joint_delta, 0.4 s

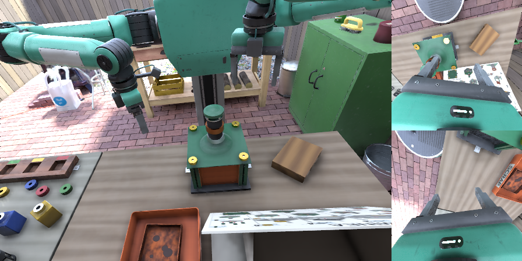R joints 105 58 -103 132 -84 85 135, 425 -231 1029, 0 0 -100, 88 48 0, 90. L joints 107 39 -86 122 109 -95 -116, 435 119 1138, 0 0 -100, 36 93 0, 90. Torso joints 654. Base. Camera 912 -6 1392, -75 -8 -65, 0 99 -12

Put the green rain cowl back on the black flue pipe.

R499500500499499500500500 L504559510532513483477500 B500500500
